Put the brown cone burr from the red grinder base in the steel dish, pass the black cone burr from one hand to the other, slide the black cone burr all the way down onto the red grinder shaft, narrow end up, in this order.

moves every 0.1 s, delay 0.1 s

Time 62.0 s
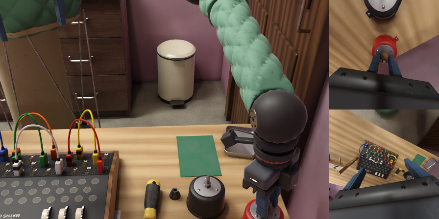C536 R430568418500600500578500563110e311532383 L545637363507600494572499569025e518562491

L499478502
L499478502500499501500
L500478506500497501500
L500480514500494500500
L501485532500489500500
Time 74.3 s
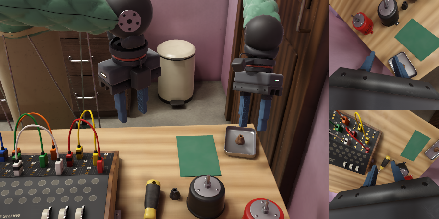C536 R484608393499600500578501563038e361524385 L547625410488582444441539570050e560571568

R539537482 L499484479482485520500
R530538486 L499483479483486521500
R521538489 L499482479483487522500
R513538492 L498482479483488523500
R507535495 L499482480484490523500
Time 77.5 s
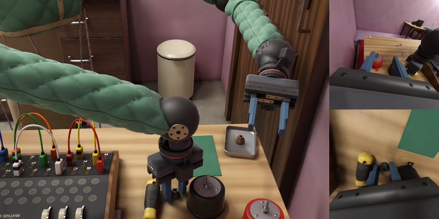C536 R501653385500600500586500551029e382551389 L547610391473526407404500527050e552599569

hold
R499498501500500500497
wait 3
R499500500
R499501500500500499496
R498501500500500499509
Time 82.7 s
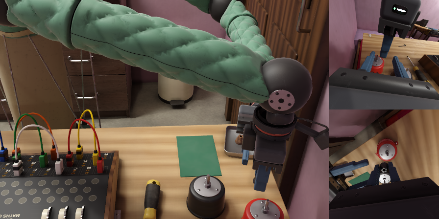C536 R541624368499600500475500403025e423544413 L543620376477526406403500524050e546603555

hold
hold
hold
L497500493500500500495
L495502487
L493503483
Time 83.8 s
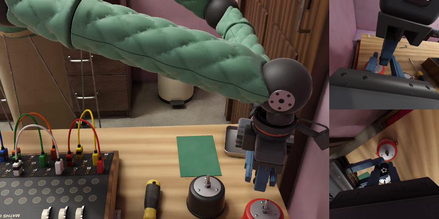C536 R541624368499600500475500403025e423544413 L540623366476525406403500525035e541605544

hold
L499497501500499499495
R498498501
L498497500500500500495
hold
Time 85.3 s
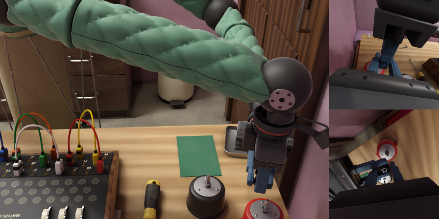C536 R541624368499600500475500403035e423544413 L540623366476525406403500524025e541605544

R497484501
R498477501
R498474500
R498474500 L501497498
R497476500 L504497493
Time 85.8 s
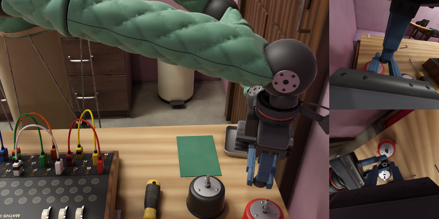C536 R541614368499600500475499403035e422538412 L541623365476525406403500524025e541605544

R497482501 L506498490
L506498490
R498497501 L504497493
L503497496
hold
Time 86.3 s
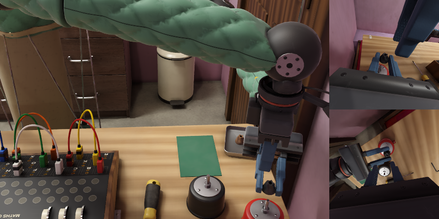C536 R541610368499600500475499403035e421536412 L544623361476525406403500525025e538606539

hold
hold
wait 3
R497498501
hold
hold
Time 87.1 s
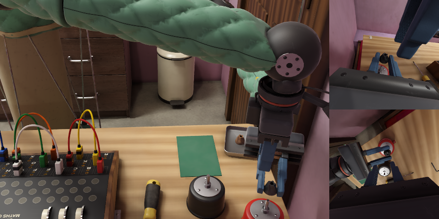C536 R541610368499600500475499403035e421535412 L544623361476525406403500524025e538606539

hold
L499504500
L499510501
L498513501
L499511501
L498507500
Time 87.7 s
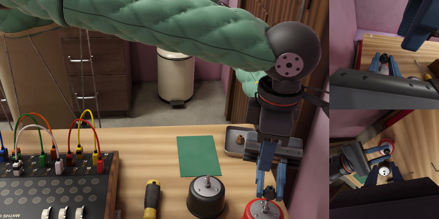C536 R541610368499600500475499403035e421536412 L544628361476525406403500524025e536609538

L498503500501499500500
L499500500501497500500
L499499501500496500500
L499498501500499499500
L499498500500503499500
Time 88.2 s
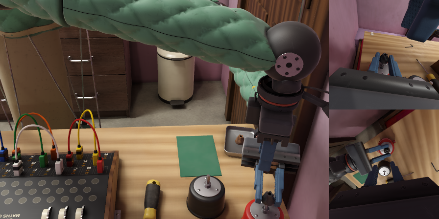C536 R541609368499600500475499403035e421536412 L544630361480526405402500521025e537609539

L498499500500506500500
L498499501500505500500
L498499501500501500500
L498498501500497500500
hold
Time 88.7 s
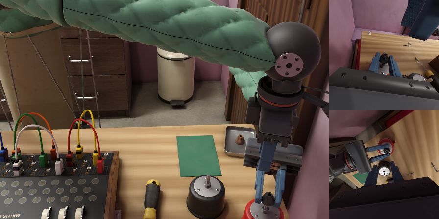C536 R541610368499600500475500403035e421536412 L544631361475526407403500526025e535611538

hold
L498497500
hold
hold
L499499500
L499501500
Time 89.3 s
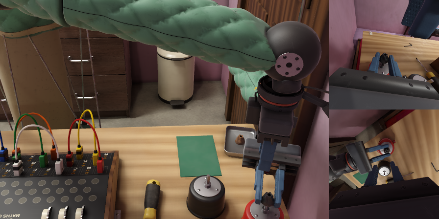C536 R541609368499600500475499403035e421535412 L544631361476526406403500525025e535611538

L498504500500499500500
L498505500
L498506500
L498505500
L498504500
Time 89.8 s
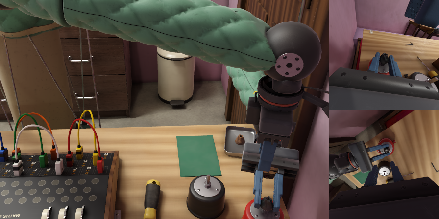C536 R541610368499600500475499403035e421536412 L544635361477526406403500524025e534613538

L498503500
L498502500
L498501500
hold
R498499500
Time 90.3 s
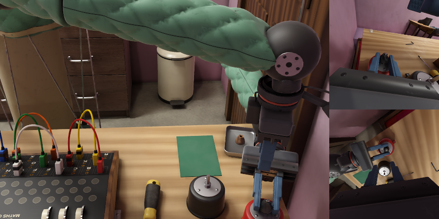C536 R541609368499600500475499403035e421536412 L544636361477525406403500524025e533614538

hold
hold
L498501500501500499519
hold
hold
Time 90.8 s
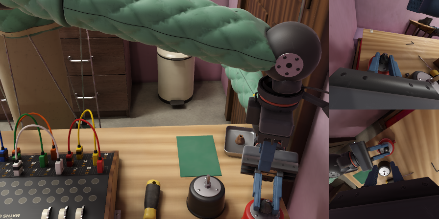C536 R541610368499600500475499403035e421536412 L544636361477526406403500524028e533614537

hold
R498497501 L499497501500500500500
R498491501e515507513 L501494509
R497483501e515504512 L503488517
R497475501e514500513 L505479523
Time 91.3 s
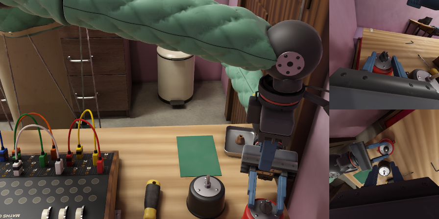C536 R541607368499600500475500403035e421533412 L545635364477526406403500524044e535613541

R498473502 L504475524
R499475501 L504472519
R497483501 L502478514
R497491500 L500487507
hold
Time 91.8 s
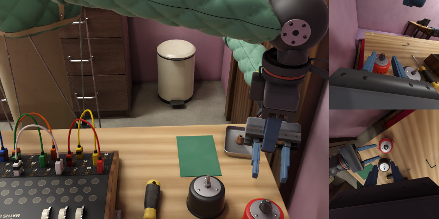C536 R541597368499600500475499403035e421528413 L547625373477526406403500524044e543607551

L497497500
hold
hold
hold
hold
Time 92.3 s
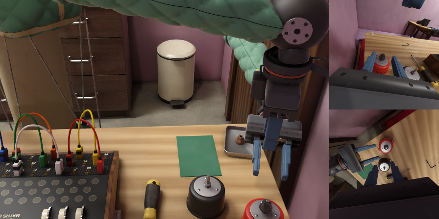C536 R541597368499600500475499403035e421528413 L547625373477526406403500524044e543607551

R497498500 L498497500
hold
hold
L498498501
hold
hold
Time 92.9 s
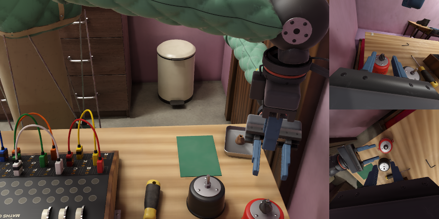C536 R541597368499600500475499403035e421528413 L547625373477526406403500524044e543607551

hold
hold
hold
hold
hold
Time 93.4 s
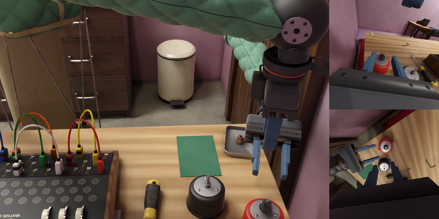C536 R541597368499600500475499403035e421528413 L547625373477526406403500524044e543607551

done
